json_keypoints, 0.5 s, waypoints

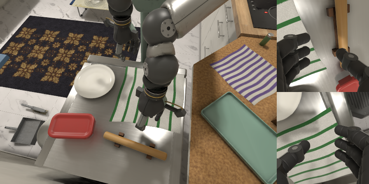R 405 -113 988, 0 1 -100, -91 41 0, 39, tips 0 -30 145, 23 27 146, 0 27 146, -23 27 146. L 689 3 976, 22 -8 -97, 87 -44 23, 41, tips 0 31 145, 23 -28 146, 0 -28 146, -23 -28 146. Camera 849 3 1465, -48 -8 -88, -12 99 -2
{"right": {"points": [404.1, -114.2, 1108.2, 431.6, -125.8, 988.2, 377.6, -101.2, 988.2], "thumb": [0.0, -30.3, 144.5], "index": [23.0, 26.8, 146.2], "middle": [0.0, 26.9, 146.2], "ring": [-23.0, 26.9, 146.2]}, "left": {"points": [663.1, 11.9, 1093.0, 716.1, -10.9, 983.4, 662.7, 16.3, 969.2], "thumb": [0.0, 30.8, 144.5], "index": [23.0, -28.4, 146.1], "middle": [0.0, -28.4, 146.1], "ring": [-23.0, -28.4, 146.1]}}

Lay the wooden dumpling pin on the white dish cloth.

{"right": {"points": [394.3, -94.9, 1086.6, 424.1, -98.5, 966.6, 364.2, -90.1, 966.7], "thumb": [0.0, -30.1, 144.7], "index": [23.0, 27.1, 146.5], "middle": [0.0, 27.1, 146.5], "ring": [-23.0, 27.1, 146.5]}, "left": {"points": [703.2, -20.2, 1057.7, 765.1, -34.5, 951.2, 706.4, -19.7, 933.7], "thumb": [0.0, 31.2, 144.6], "index": [23.0, -29.5, 145.8], "middle": [0.0, -29.5, 145.8], "ring": [-23.0, -29.5, 145.8]}}
